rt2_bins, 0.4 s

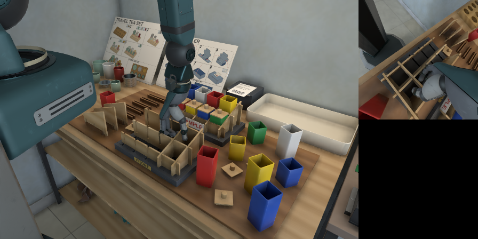R 373 -171 87, -17 -57 -80, 15 79 -59, 10, tips 16 45 122, 23 70 101, 3 72 106. Base. Camera -184 -377 498, 80 32 -51, 37 -93 0

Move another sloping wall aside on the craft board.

0 134 150 165 125 128 96 227 128 128 128 128 128 128 128 128 128 128 128 128
